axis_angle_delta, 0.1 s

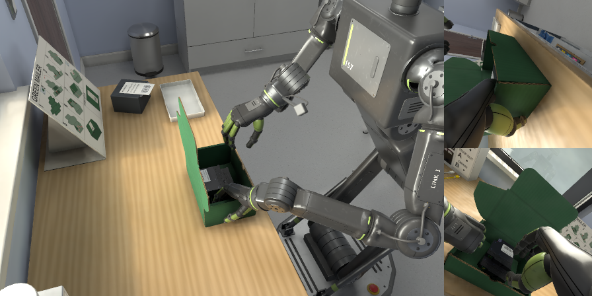R 417 -8 969, 21 0 -98, 98 -1 21, 34, tips 15 22 124, 21 69 126, 4 71 125, -12 70 122, -28 72 109. L 493 104 824, 56 -2 -83, 1 100 -1, 5, tips 15 -38 124, 21 -58 124, 4 -58 125, -12 -58 122, -28 -57 109. Base. Camera 684 717 1641, -21 -72 -66, -96 29 -1

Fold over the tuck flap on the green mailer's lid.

right position: 1.5 0.0 6.4; rotation: -0.03 -1.00 0.00 6.4; gripper: 2.9; thumb: 0.0 0.3 0.0; index: 0.0 -0.1 0.0; middle: 0.0 -0.2 0.0; ring: 0.0 -0.1 0.0; little: 0.0 -0.1 0.0
left position: 0.0 0.1 -0.7; rotation: 0.08 -0.99 -0.11 0.6; gripper: 0.0; thumb: 0.3 -1.7 -0.6; index: 0.0 0.5 -0.2; middle: 0.0 0.5 -0.2; ring: 0.0 0.3 -0.1; little: 0.0 0.2 0.0
base: 0.0 0.0 0.0
